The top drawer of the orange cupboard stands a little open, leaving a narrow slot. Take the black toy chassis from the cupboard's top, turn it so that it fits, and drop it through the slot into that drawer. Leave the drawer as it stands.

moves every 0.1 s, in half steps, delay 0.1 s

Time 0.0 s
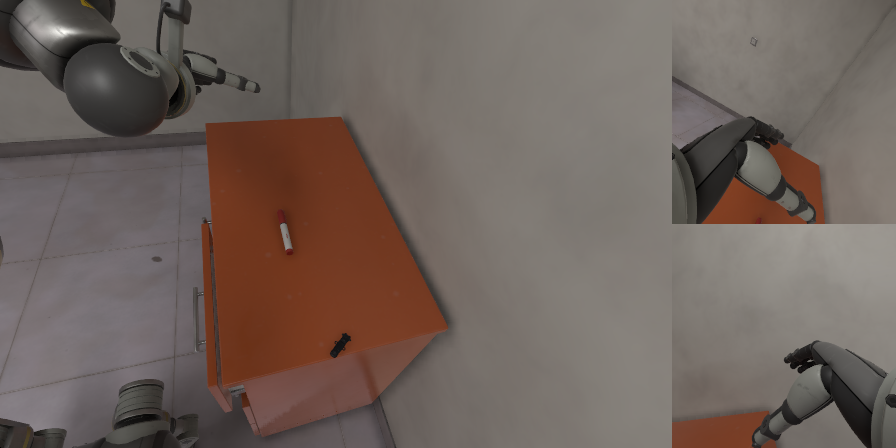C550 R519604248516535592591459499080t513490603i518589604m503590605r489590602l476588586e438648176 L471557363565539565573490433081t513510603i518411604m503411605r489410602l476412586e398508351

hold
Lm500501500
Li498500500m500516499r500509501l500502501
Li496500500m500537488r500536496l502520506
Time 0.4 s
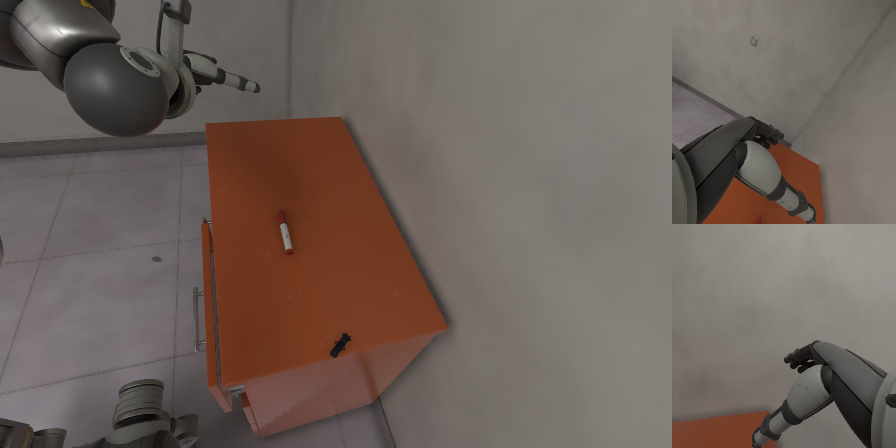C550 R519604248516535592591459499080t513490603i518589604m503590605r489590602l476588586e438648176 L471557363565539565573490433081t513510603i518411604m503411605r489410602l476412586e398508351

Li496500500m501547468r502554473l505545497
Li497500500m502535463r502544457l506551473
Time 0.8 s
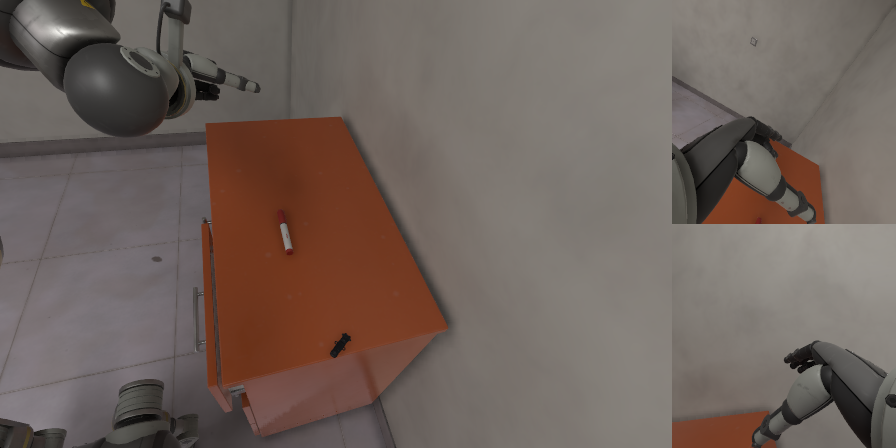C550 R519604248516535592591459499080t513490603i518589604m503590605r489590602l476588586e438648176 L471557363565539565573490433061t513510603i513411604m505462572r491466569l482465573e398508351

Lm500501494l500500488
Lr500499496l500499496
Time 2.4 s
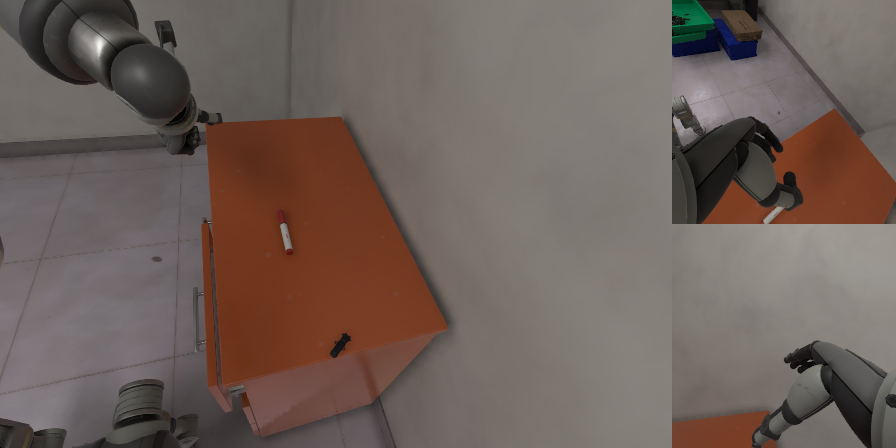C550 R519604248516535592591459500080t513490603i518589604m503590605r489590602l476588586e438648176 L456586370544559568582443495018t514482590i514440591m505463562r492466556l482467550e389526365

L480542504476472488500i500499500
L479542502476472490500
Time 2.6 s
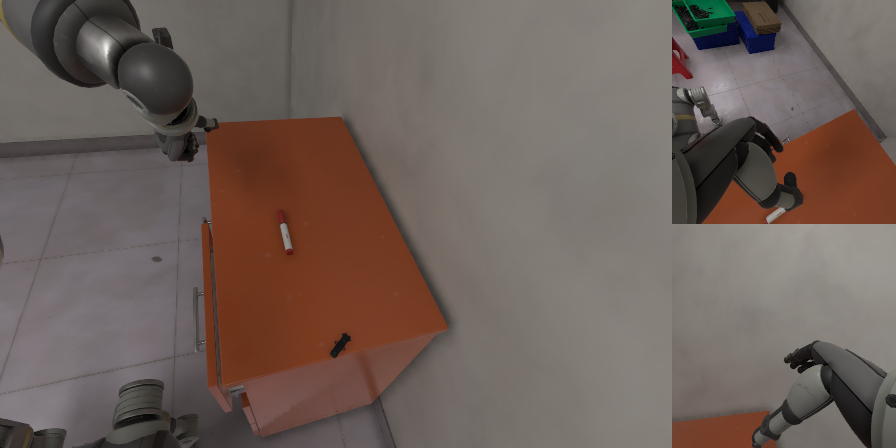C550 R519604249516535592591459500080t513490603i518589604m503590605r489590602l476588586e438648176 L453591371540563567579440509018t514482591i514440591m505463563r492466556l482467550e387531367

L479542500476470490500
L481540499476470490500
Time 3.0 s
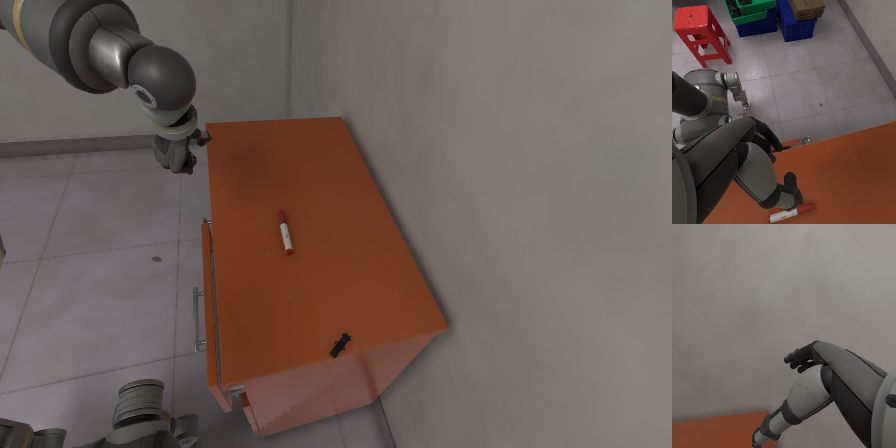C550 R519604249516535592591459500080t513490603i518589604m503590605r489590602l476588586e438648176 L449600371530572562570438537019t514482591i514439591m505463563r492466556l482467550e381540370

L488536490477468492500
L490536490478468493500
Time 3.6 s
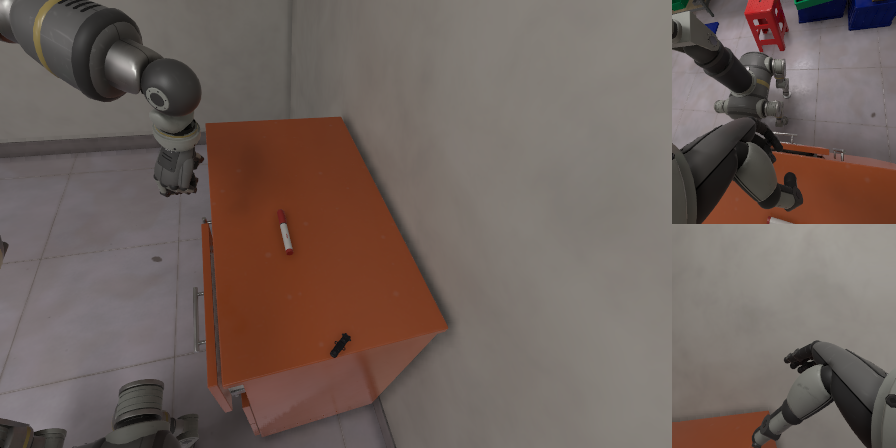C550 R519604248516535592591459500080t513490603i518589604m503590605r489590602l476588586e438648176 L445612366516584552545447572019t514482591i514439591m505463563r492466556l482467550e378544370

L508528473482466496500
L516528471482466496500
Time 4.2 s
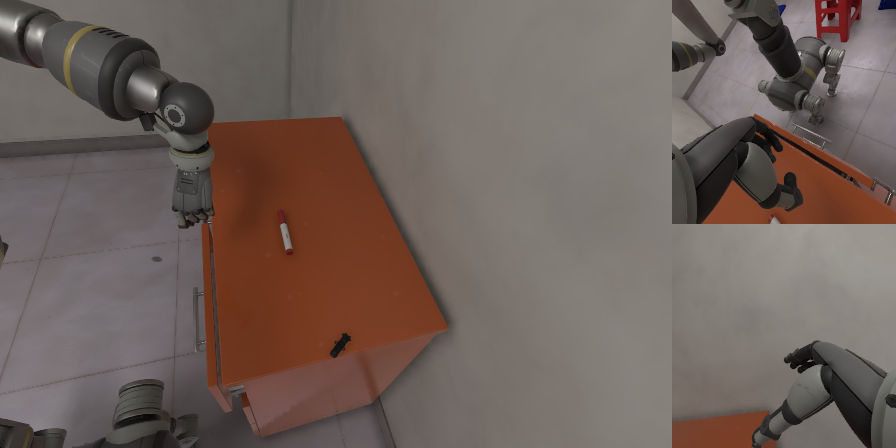C550 R519604248516535592591459499080t513490603i518589604m503590605r489590602l476588586e438648176 L451621355502592538509462592019t514482591i514439591m505463563r492466556l482467550e381553373

L553526458483466498500
L558524456484464500500
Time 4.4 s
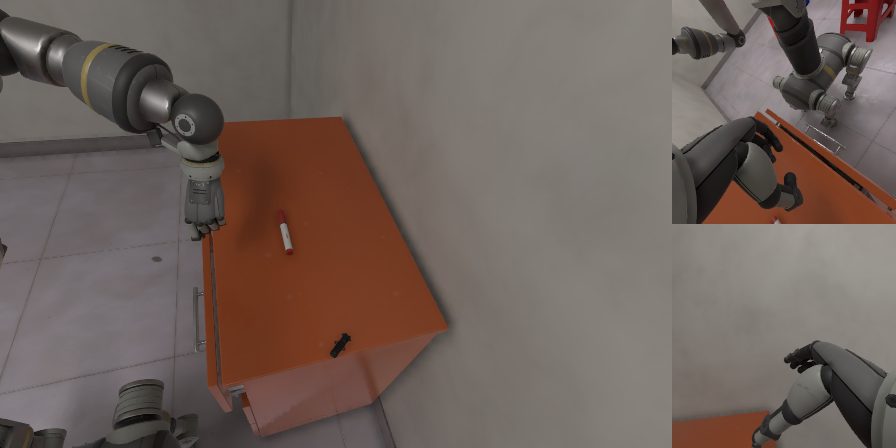C550 R519604248516535592591459499080t513490603i518589604m503590605r489590602l476588586e438648176 L456624350498595532497468595019t514482591i514439591m505463563r492466556l482467550e384561375

L566526454483464502500
L573528454483466502500
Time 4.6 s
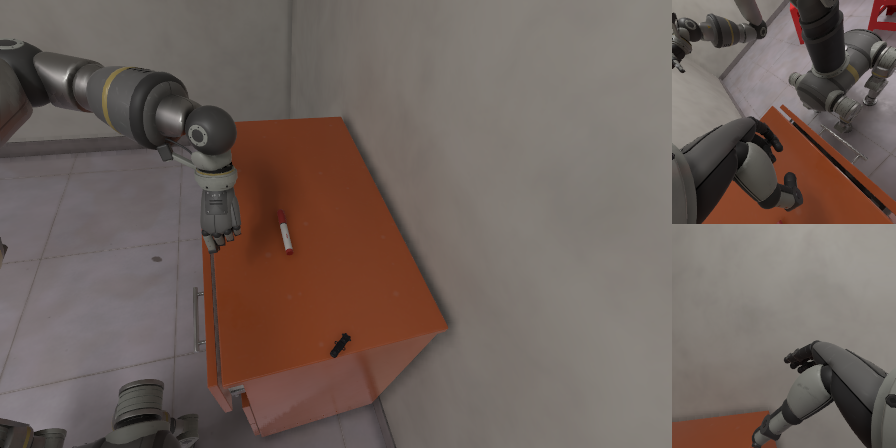C550 R519604248516535592591459499080t513490603i518589604m503590605r489590602l476588586e438648176 L462627345493597525484474595019t514482591i514439591m505463563r492466556l482467550e388573377

L580528455483466502500
L587530454481466503500
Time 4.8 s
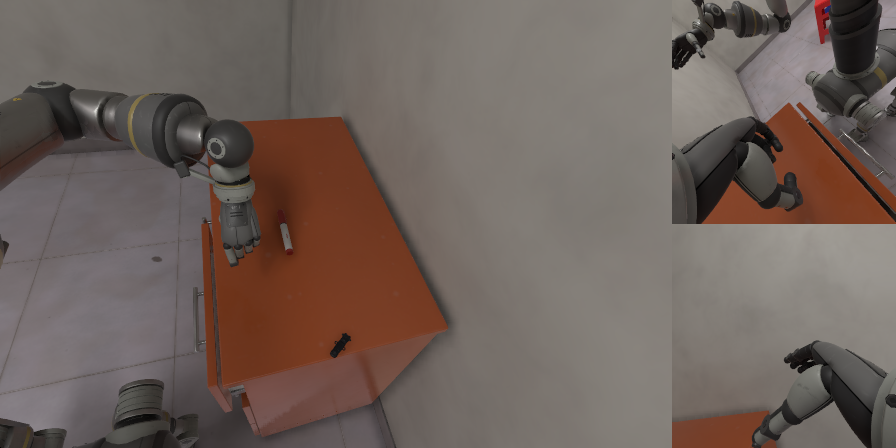C550 R519604249516535592591459500080t513490603i518589604m503590605r489590602l476588586e438648176 L470630340490598518472480594019t514482591i514439591m505463563r492466556l482467550e395588375

L592532456480468506500e580574471
L596532458480468506500
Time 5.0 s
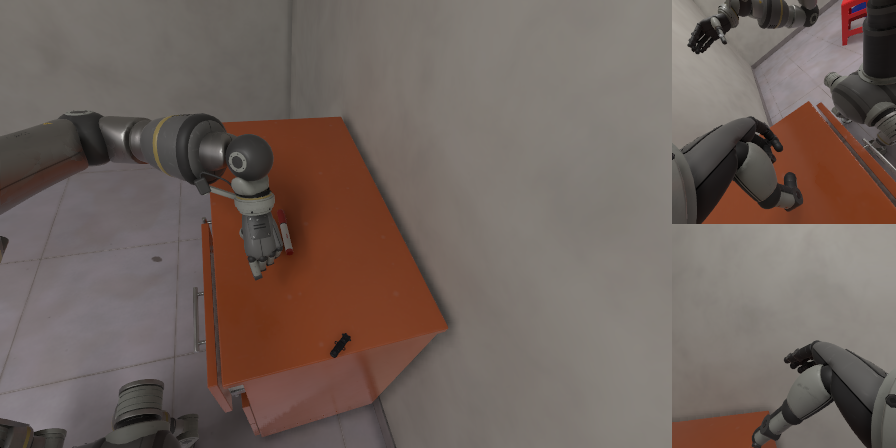C550 R519604248516535592591459499080t513490603i518589604m503590605r489590602l476588586e438648176 L480634335486599509460486591019t514482591i514439591m505463563r492466556l482467550e403598373

L597532462480468509500
L598536463481468510500
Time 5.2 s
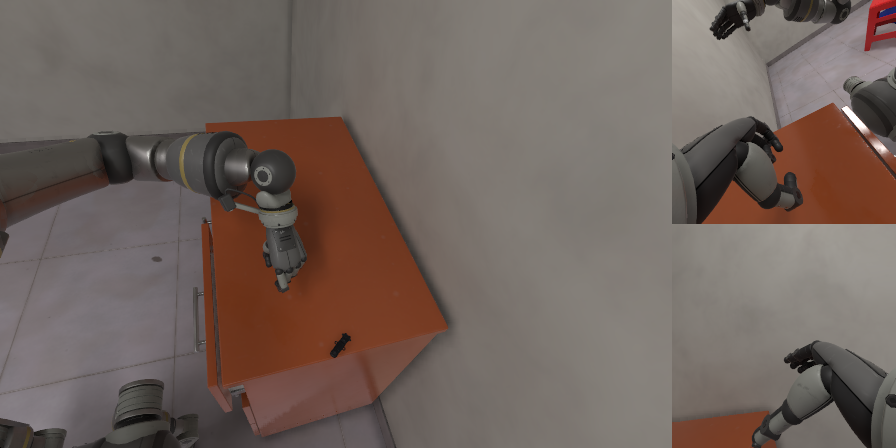C550 R519604249516535592591459499080t513490603i518589604m503590605r489590602l476588586e438648176 L490637330483598500450492586019t514482591i514439591m505463563r492466556l482467550e412605369

L601536464479470511500
L602538466479470511500
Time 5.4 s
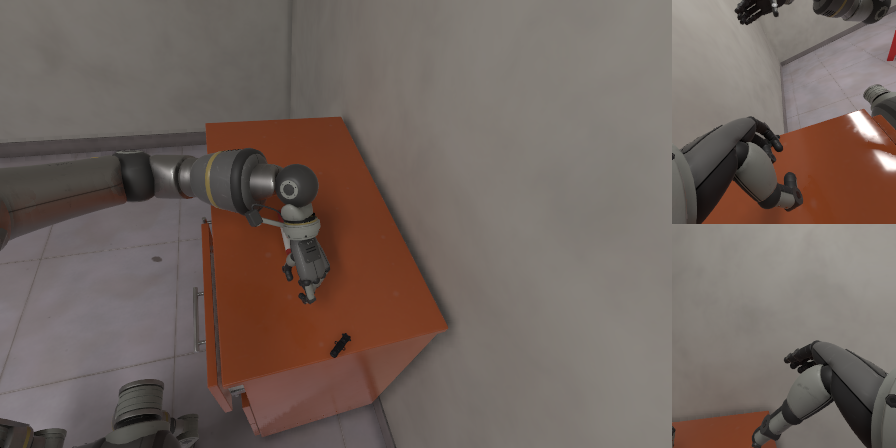C550 R519604248516535592591459499080t513490603i518589604m503590605r489590602l476588586e438648176 L501641326478597490440495580019t514482591i514439591m505463563r492466556l482467550e421611364

L602538471480470513500
L601538473480472513500
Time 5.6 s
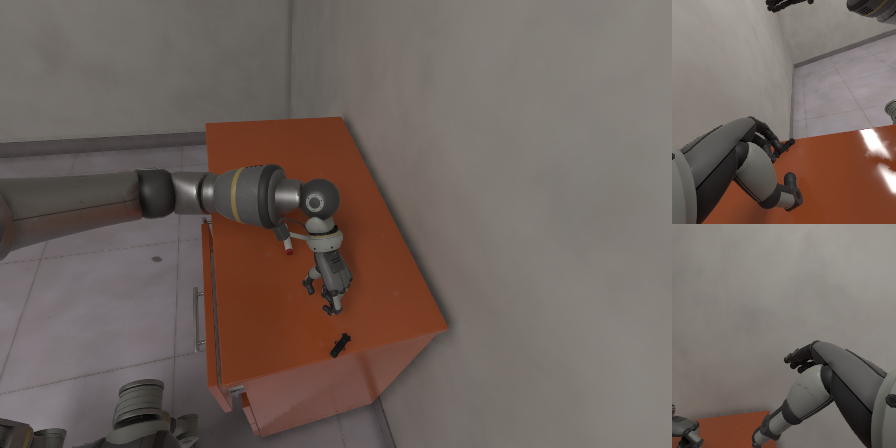C550 R519604248516535592591459499080t513490603i518589604m503590605r489590602l476588586e438648176 L512645322475595479432498573019t514482591i514439591m505463563r492466556l482467550e430615358

L588534478482476512500
L566528483488480511500
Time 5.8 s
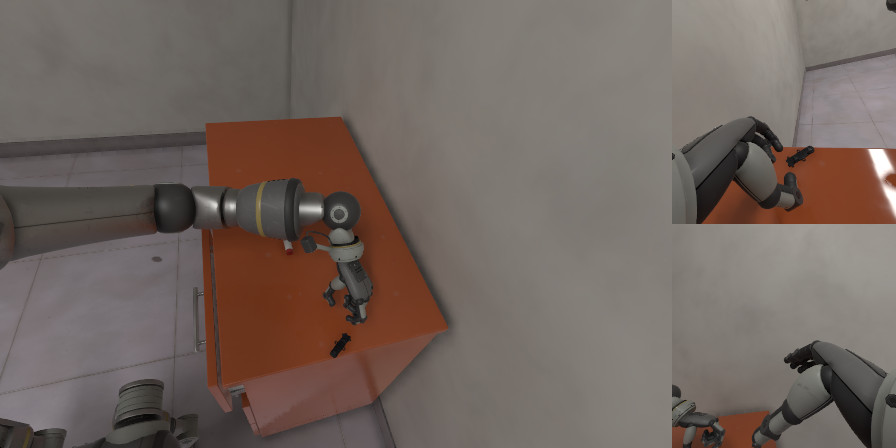C550 R519604248516535592591459499080t513490603i518589604m503590605r489590602l476588586e438648176 L523649318473591469425500566019t514482591i514439591m505463563r492466556l482467550e440617352

L539516493492488506500
L515506499
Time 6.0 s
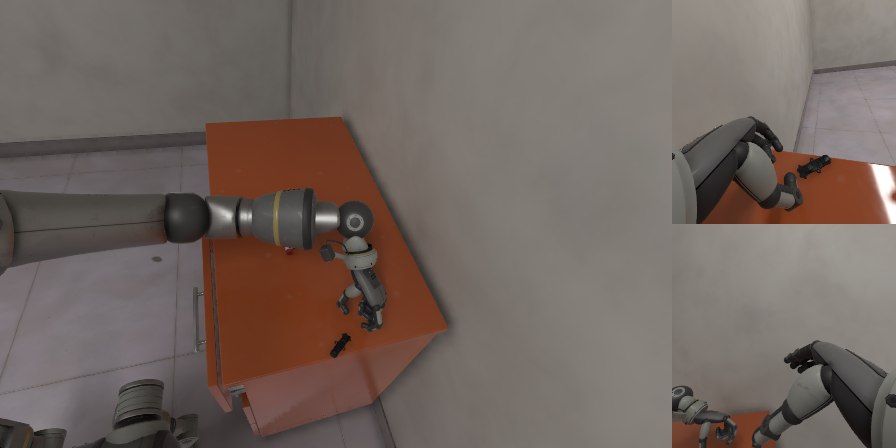C550 R519604248516535592591459499080t513490603i518589604m503590605r489590602l476588586e438648176 L529651316471588463421499561019t514482591i514439591m505463563r492466556l482467550e446617347

L503500501
hold
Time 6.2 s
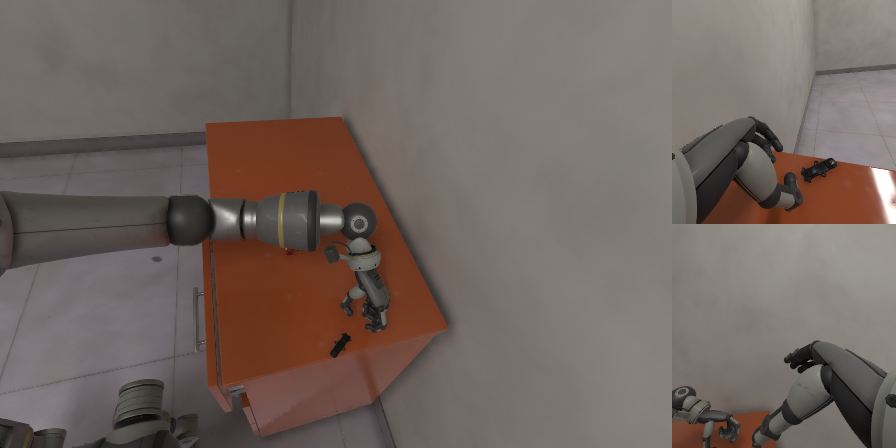C550 R519604248516535592591459499080t513490603i518589604m503590605r489590602l476588586e438648176 L530652316471588462421500561019t514482591i514439591m505463563r492466556l482467550e448616345

hold
L491506491
L479512477
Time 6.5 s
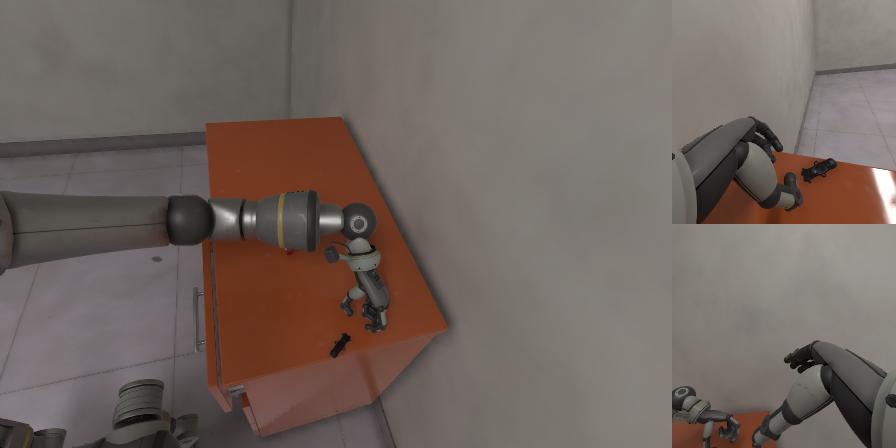C550 R519604248516535592591459499080t513490603i518589604m503590605r489590602l476588586e438648176 L530652316471588462421500561019t514482591i514439591m505463563r492466556l482467550e448617346

L473522471
L478530476
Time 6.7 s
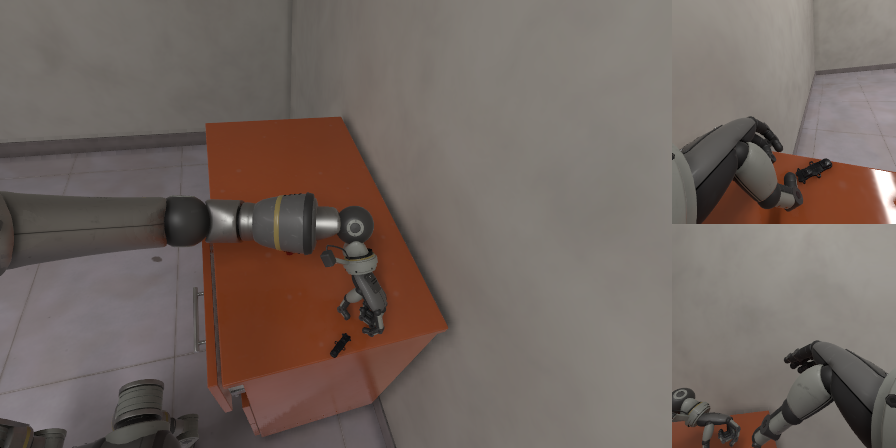C550 R519604249516535592591459500080t513490603i518589604m503590605r489590602l476588586e438648176 L528653314471588462421500561019t514482591i514439591m505463563r492466556l482467550e446618346

L487534484500498500500
L494534494
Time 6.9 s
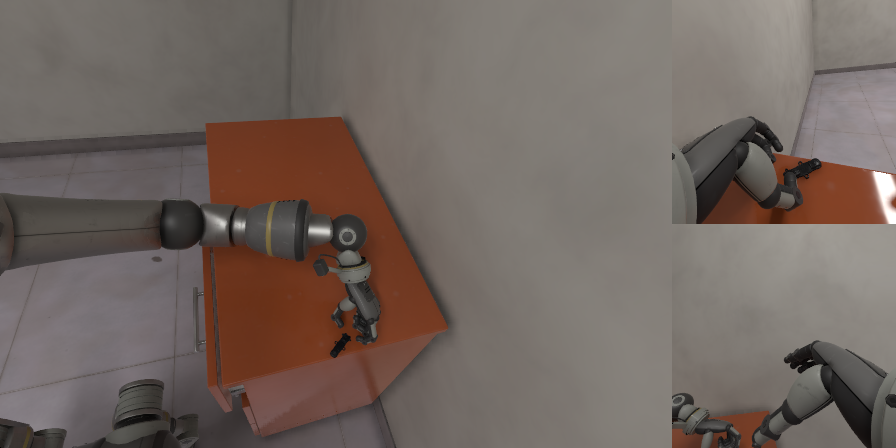C550 R519604248516535592591459500080t513490603i518589604m503590605r489590602l476588586e438648176 L525656311471588463420500561019t514482591i514439591m505463563r492466556l482467550e443621346

L499528498
L500520500
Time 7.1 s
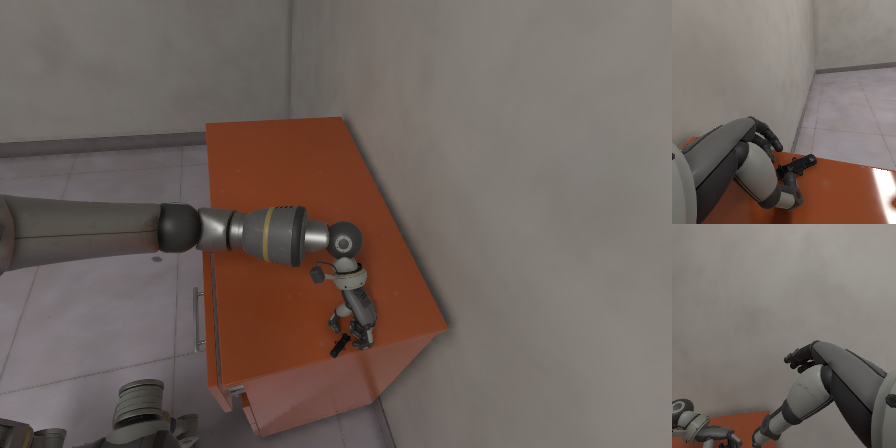C550 R519604248516535592591459500080t513490603i518589604m503590605r489590602l476588586e438648176 L525660310472588462420500560019t514482591i514439591m505463563r492466556l482467550e442622345

L500514500
hold
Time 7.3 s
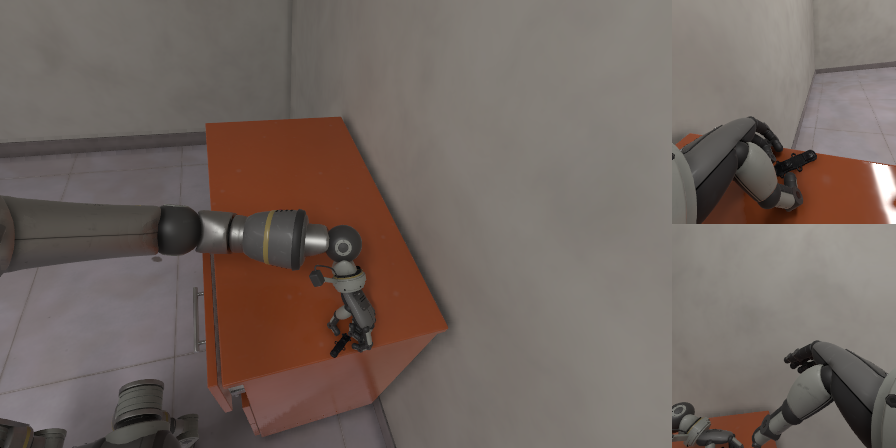C550 R519604248516535592591459500080t513490603i518589604m503590605r489590602l476588586e438648176 L525662310472588462420500560019t514482591i514439591m505463563r492466556l482467550e442623344

L500502500
hold
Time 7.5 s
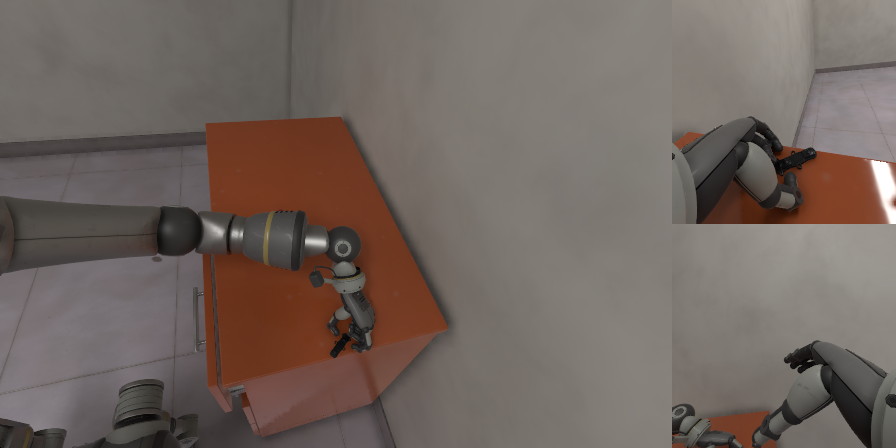C550 R519604248516535592591459500080t513490603i518589604m503590605r489590602l476588586e438648176 L525663311472588462420500560019t514482591i514439591m505463563r492466556l482467550e442623344

Lt500499500
L500504500
L500506500
Lt499499500
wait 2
Lt499498500i500501501
L499504498t500495500i500504501
L499502498
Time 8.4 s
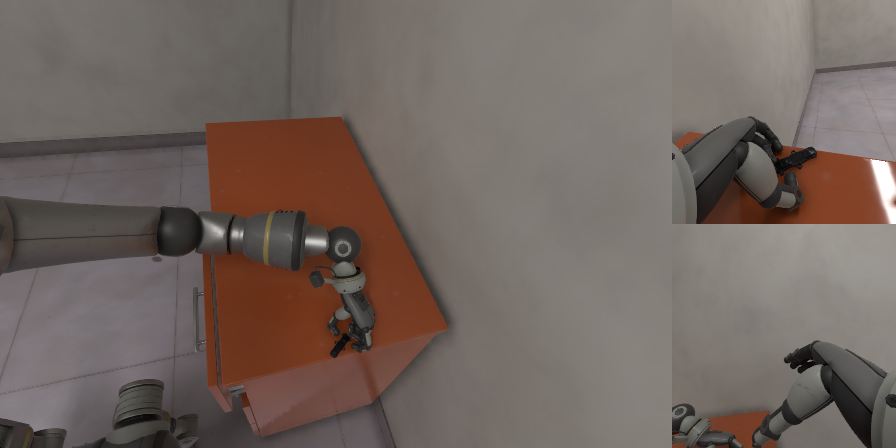C550 R519604248516535592591459499080t513490603i518589604m503590605r489590602l476588586e438648176 L525663311472588462420500560018t515482590i514439591m505463563r492466556l482467550e442623344

Li500505500
Lt500498500i501505500
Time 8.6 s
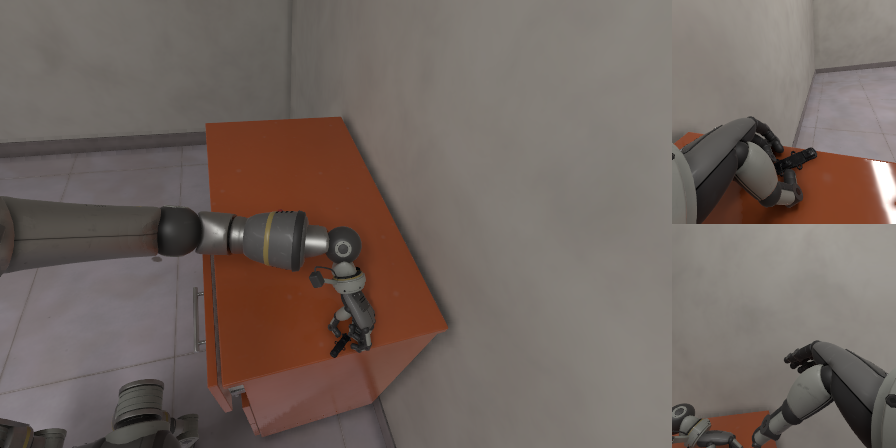C550 R519604248516535592591459499080t513490603i518589604m503590605r489590602l476588586e438648176 L525663310472588462420500560014t515479590i514442591m505463563r492466556l482467550e442623344

Li501505500
Lt500498500i501505500
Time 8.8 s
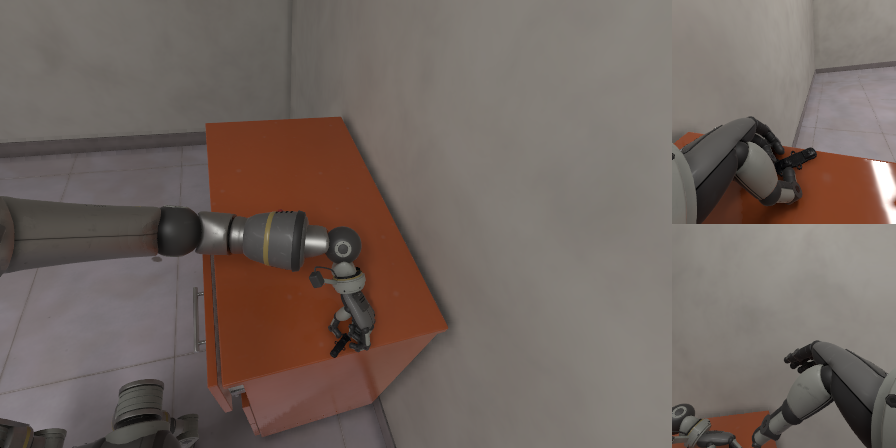C550 R519604248516535592591459499080t513490603i518589604m503590605r489590602l476588586e438648176 L525663310472588462420500560011t515477590i515445591m505464562r492466556l482467550e442623344

L500502500t499497500i500505500
Lt499497500i500505500
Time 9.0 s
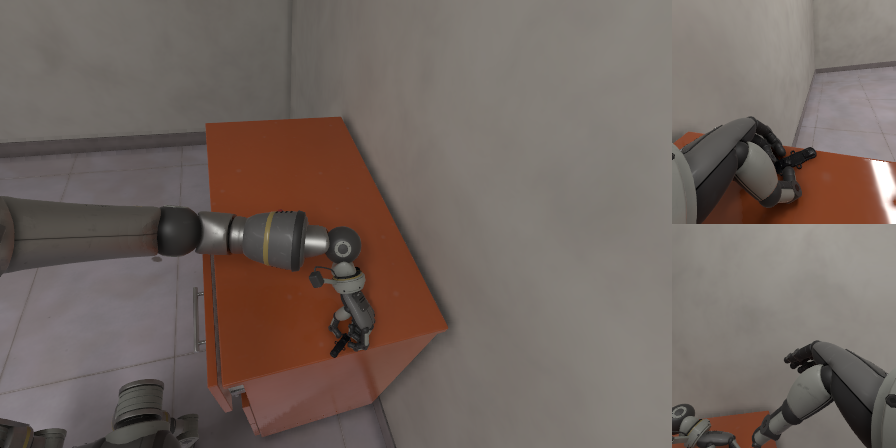C550 R519604248516535592591459499080t513490603i518589604m503590605r489590602l476588586e438648176 L525663311472588462420500560009t515477590i515448591m505464562r492466556l482467550e442623344

Lt499496500i500505500
Lt500500499i500501500
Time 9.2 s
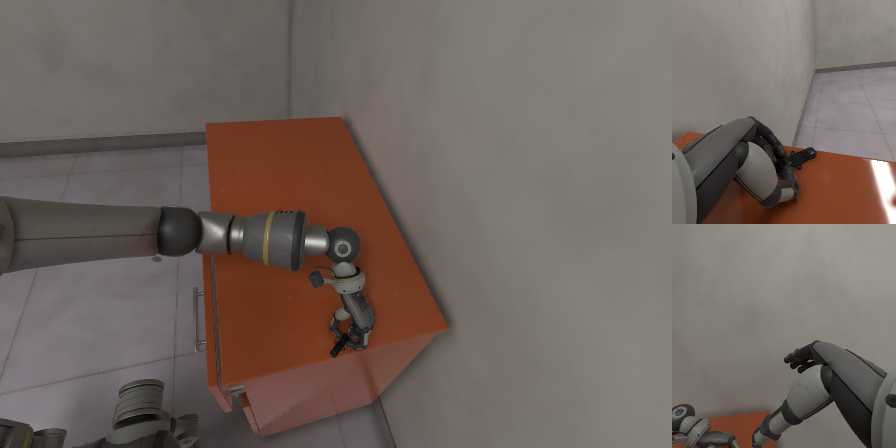C550 R519604248516535592591459499080t513490603i518589604m503590605r489590602l476588586e438648176 L525663311472588462420500560006t515475590i515450592m505464562r492466556l482467550e442623344

Lt500497498i501503497m500500498r500500498l500500499
Lm500500497l501500498
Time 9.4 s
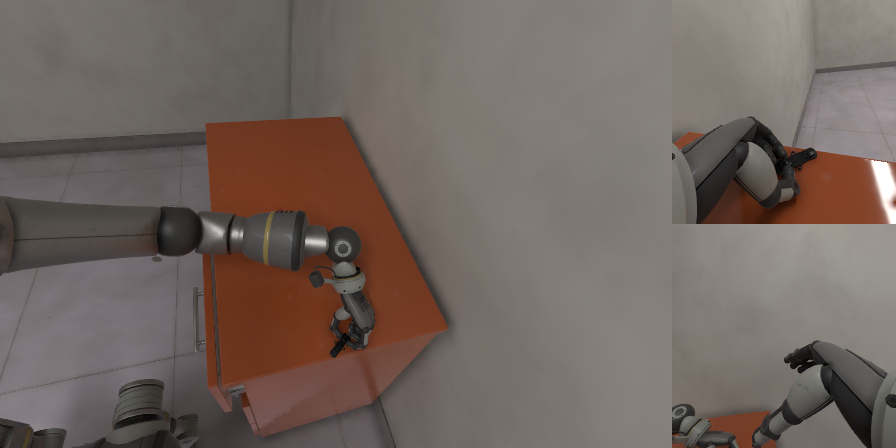C550 R519604248516535592591459499080t513490603i518589604m503590605r489590602l476588586e438648176 L525663311472588462420500560006t515476590i515451592m505464562r492466556l482467550e442623344

Lt500495499i501504498r500500497
L500496500i501506498m500500497l501500498
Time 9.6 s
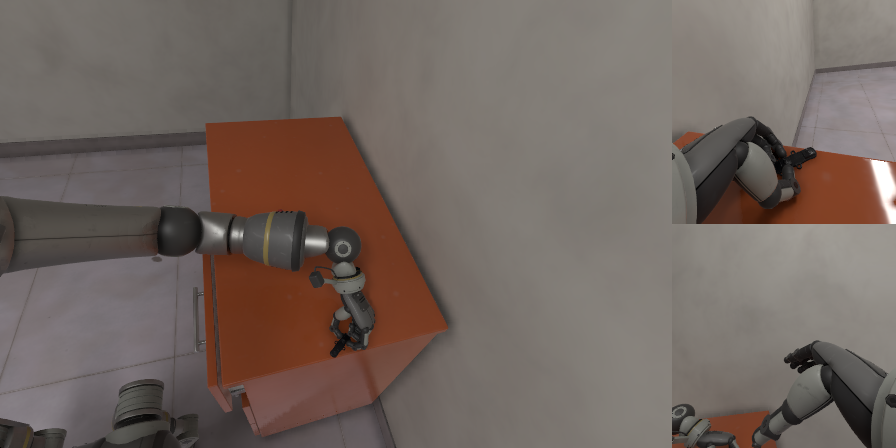C550 R519604248516535592591459499080t513490603i518589604m503590605r489590602l476588586e438648176 L525663311472588462420500560005t515475590i516450591m505463560r492466554l482467549e442623344

L500490500t500495498m500500497r500500498l500500498
L500482500t501494497i501507497r500500498l500500498
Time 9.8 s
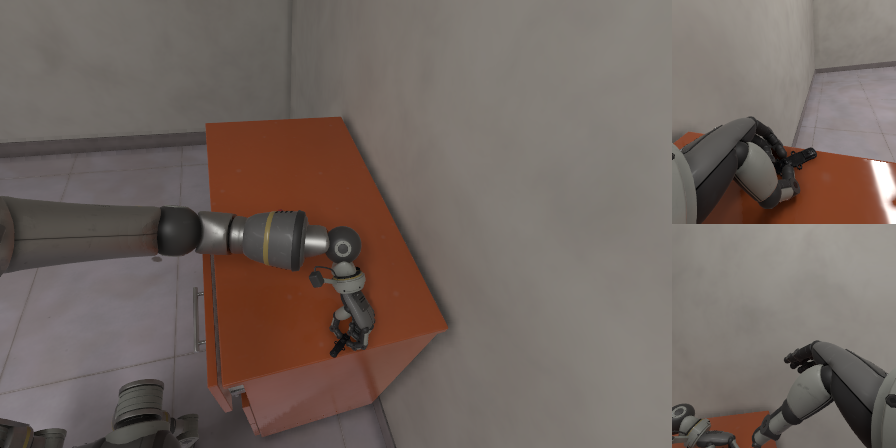C550 R519604248516535592591459499080t513490603i518589604m503590605r489590602l476588586e438648176 L525662310472588462420500560005t515475591i516451591m505463559r492466553l483467548e442623344

L500476500t500495498i500505498m500500497r500500498l500500498
L500474500t500496498i500504498r500500498
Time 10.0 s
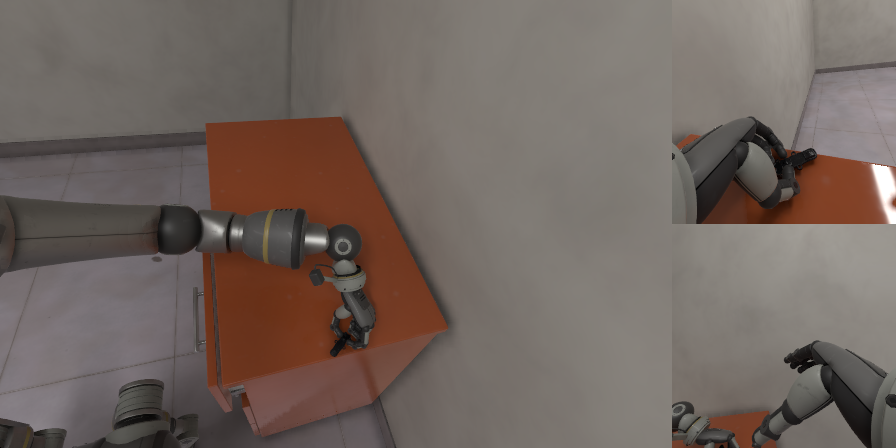C550 R519604248516535592591459499080t513490603i518589604m503590605r489590602l476588586e438648176 L525660310472588462420500560005t515475591i516451592m505463557r492466551l482467547e442623345

L500474500m500499498r500499498l500499499
L500482500l500499499
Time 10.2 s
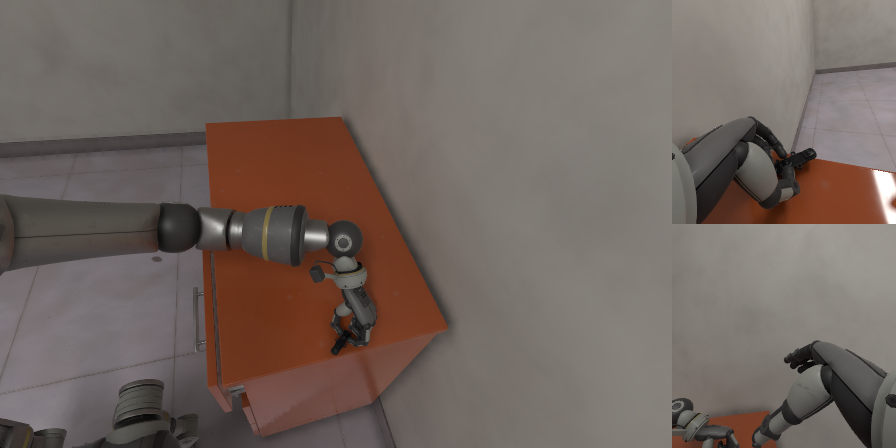C550 R519604248516535592591459499080t513490603i518589604m503590605r489590602l476588586e438648176 L525657310472588462420500560005t515475591i515451592m505463555r492466550l482467546e442622345

hold
hold
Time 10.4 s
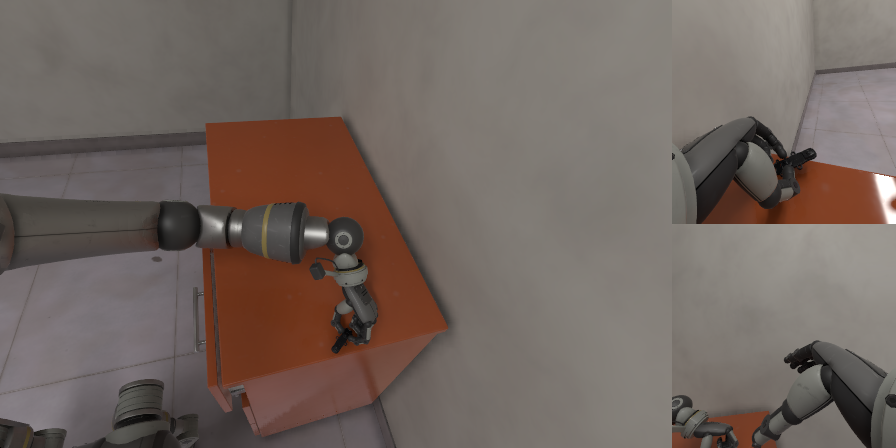C550 R519604248516535592591459499080t513490603i518589604m503590605r489590602l476588586e438648176 L525656310472588462420500560006t515475591i515451592m505463555r492466549l482466545e442621346

hold
L497494499505504493500
L495486498512506484500
